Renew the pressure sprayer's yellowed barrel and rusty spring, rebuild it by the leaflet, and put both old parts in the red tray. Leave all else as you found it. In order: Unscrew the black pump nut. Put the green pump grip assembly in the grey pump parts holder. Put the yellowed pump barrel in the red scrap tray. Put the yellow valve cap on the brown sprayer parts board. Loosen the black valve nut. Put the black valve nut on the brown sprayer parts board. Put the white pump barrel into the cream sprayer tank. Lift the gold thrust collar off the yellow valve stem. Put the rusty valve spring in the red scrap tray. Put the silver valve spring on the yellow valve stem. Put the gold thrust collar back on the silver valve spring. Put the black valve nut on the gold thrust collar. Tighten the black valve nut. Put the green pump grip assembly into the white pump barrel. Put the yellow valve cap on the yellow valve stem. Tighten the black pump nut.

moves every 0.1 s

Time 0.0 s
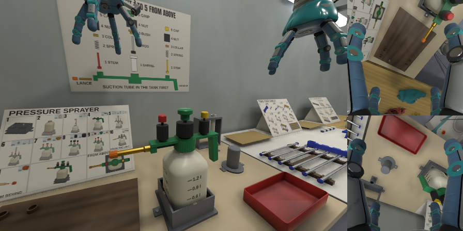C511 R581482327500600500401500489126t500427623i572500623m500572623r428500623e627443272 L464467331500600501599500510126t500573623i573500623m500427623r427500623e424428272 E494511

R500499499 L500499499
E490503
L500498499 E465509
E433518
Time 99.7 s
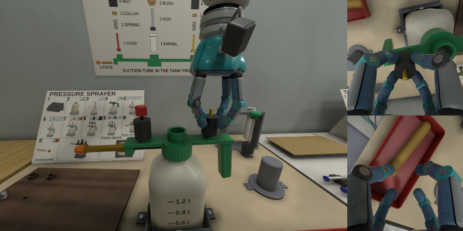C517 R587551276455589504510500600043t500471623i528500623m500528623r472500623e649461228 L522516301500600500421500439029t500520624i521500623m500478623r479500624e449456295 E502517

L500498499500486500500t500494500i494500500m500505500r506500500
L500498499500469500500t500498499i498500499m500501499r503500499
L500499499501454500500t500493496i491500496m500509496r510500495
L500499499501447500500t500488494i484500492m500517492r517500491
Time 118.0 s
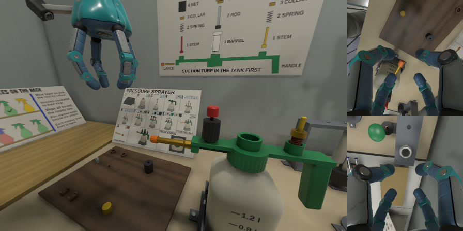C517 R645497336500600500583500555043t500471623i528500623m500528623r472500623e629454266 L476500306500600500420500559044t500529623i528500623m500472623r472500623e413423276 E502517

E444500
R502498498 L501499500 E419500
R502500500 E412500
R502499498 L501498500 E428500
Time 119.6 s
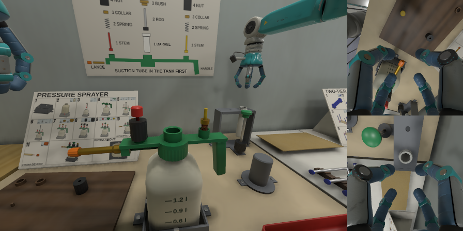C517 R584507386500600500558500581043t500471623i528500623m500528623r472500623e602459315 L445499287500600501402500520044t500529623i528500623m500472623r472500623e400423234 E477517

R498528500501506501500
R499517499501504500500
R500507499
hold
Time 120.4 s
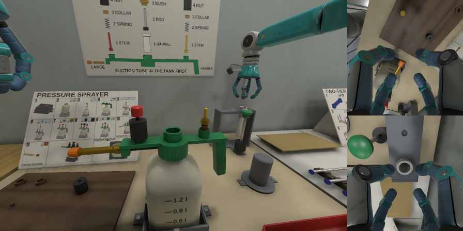C517 R584517386500600500563500578043t500471623i528500623m500528623r472500623e604463316 L445499287500600501402500520044t500529623i528500623m500472623r472500623e400423234 E477517

R501522499
R500523499
R500519499
R501513499
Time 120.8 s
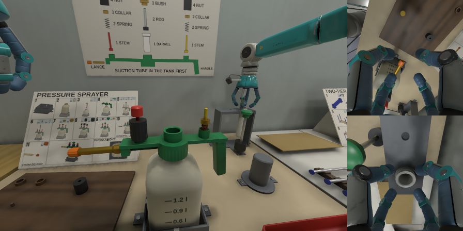C517 R584527386500600500563500578043t500471623i528500623m500528623r472500623e604467316 L445499287500600501402500520044t500529623i528500623m500472623r472500623e400423234 E477517

R501506499
hold
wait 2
Rt500503500i496500500m500495500r503500500
Rt500504500i495500500r504500500
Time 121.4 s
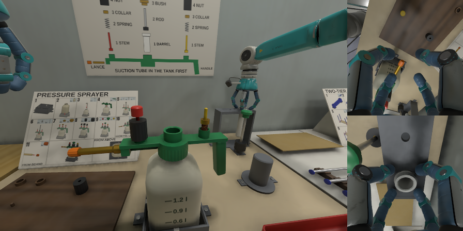C517 R584529386500600500563500578042t500472623i528500623m500527623r472500623e604468316 L445499287500600501402500520044t500529623i528500623m500472623r472500623e400423234 E477517

Rt500504500i495500500m500494499
Rt500504500i495500500m500494499r504500500
Rt500504500i495500500m500495500r504500500
Rt500504500i495500500m500496500r504500500
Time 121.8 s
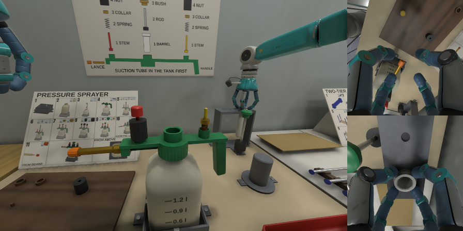C517 R584529386500600500563500578030t500477623i522500623m500521623r477500623e604468316 L445499287500600501402500520044t500529623i528500623m500472623r472500623e400423234 E477517

Rt500504500i495500500m500501500r504500500
Ri500500499m500501500r504500501
Rt500501500i498500499m500499500r500500501
Rt500505498i490500496m500490497r507500497
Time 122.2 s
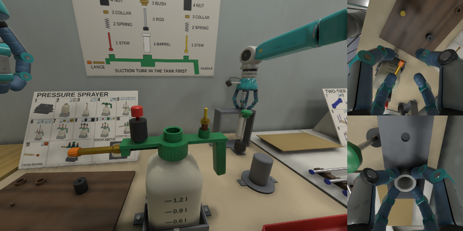C517 R584529386500600500563500578028t500480623i521500623m500521623r479500624e604468316 L445499287500600501402500520044t500529623i528500623m500472623r472500623e400423234 E477517

Rt500509496i484500493m500484493r513500493
Ri484500493r514500492
R500497499t500509496r513500494
R500491499m500487494
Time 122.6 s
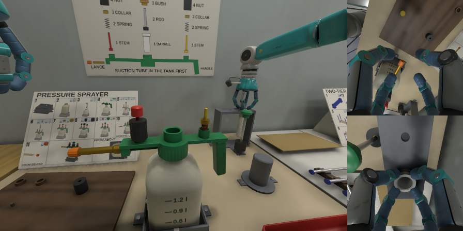C517 R584529386500600500563500578025t500480623i519500623m500519623r481500622e604468316 L445499287500600501402500520044t500529623i528500623m500472623r472500623e400423234 E477517

R500481499
R500468499
R500457500
R501448500
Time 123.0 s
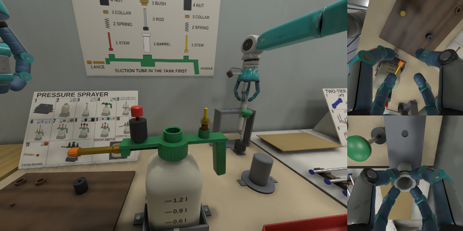C517 R584517386500600500563500578025t500480623i519500623m500519623r481500623e604463315 L445499287500600500402500520044t500529623i528500623m500472623r472500623e400423234 E477517

R500444499
R500445499
R499450498500498500500
R492461491500493500500
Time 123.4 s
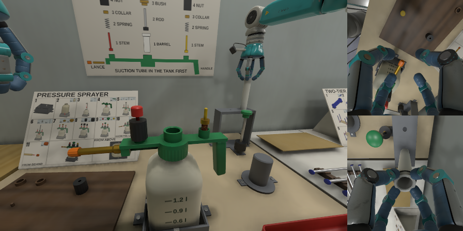C517 R584495385500600500562500578025t500480623i519500623m500519623r481500623e600454315 L445499287500600501402500520044t500529623i528500623m500472623r472500623e400423234 E477517

R483472482500488500500
R472481469500484500500e517486488
R462487459499481500500i486499494r513499494e519488486
R457491453499479500500t500510495i485499493m500486493r514499493e516491488
